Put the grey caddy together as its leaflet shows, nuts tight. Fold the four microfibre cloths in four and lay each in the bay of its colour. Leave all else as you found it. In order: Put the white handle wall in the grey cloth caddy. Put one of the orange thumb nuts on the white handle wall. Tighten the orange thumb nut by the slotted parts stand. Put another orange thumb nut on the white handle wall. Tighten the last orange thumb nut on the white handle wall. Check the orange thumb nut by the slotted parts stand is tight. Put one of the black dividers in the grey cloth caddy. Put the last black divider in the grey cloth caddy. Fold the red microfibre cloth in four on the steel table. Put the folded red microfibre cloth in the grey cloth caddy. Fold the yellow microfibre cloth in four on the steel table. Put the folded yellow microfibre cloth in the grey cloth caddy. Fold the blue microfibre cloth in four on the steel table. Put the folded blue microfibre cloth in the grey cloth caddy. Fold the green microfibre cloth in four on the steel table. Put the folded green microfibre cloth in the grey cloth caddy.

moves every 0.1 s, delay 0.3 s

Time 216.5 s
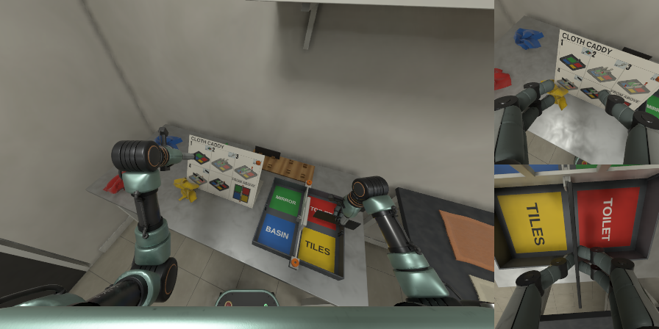C549 R595668320501600503537497593000t500491645i512507646m488508646e602620239 L440607351500572569600500500059t500539646i512462647m488462647e439627261 E500549

hold
R497500500
R494501500
R491502501
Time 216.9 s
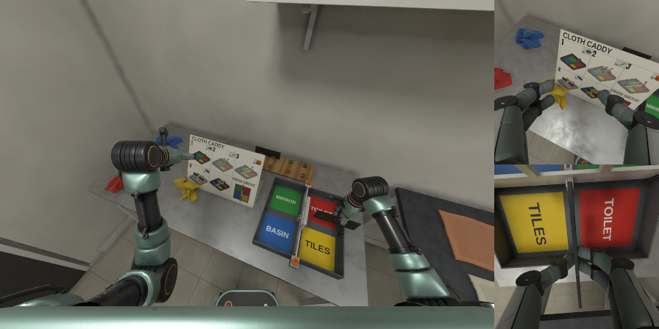C549 R596667321501600503537496593000t500491645i512507646m488508646e602620240 L440607351500572569600500500059t500539646i512462647m488462647e439628262 E500549

R491503501
R490504502
R491505502
R493506501500501500500
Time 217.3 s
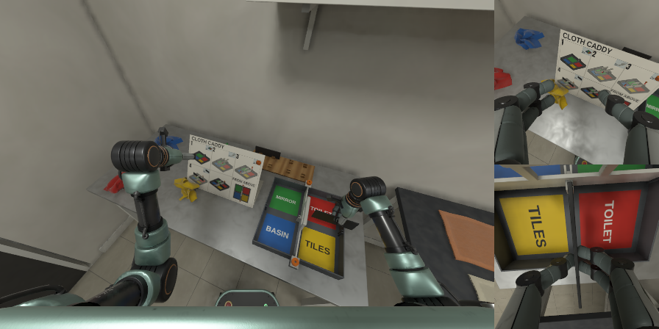C549 R593668322501600503537496593000t500491645i512507646m488508646e598622241 L440607351500572569600500500059t500539646i512462647m488462647e439628262 E500549

R495508500
R497509500
R498509500
R498508500
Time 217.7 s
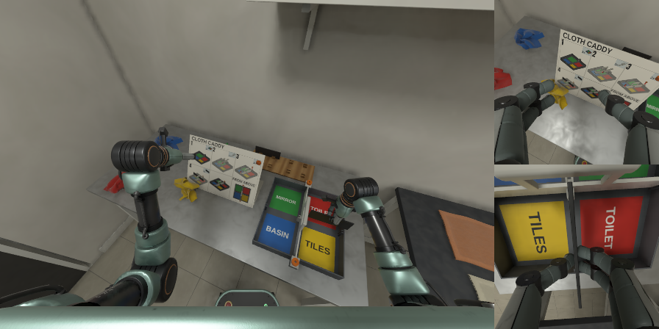C549 R590671322501600503538497592000t500491645i512507646m488508646e594624242 L440607351500572569600500500059t500539646i512462647m488462647e440628262 E500549

R498506499
hold
hold
hold
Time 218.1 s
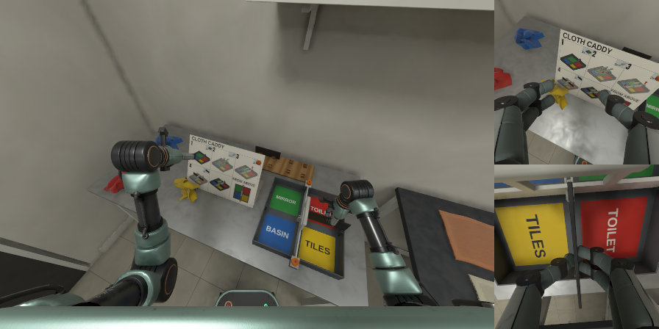C549 R589675323501600503538497592000t500491645i512507646m488508646e592626242 L440607351500572569600500500059t500539646i512462647m488462647e440628262 E500549

R500501499
R500504499
R500505499
R500504499
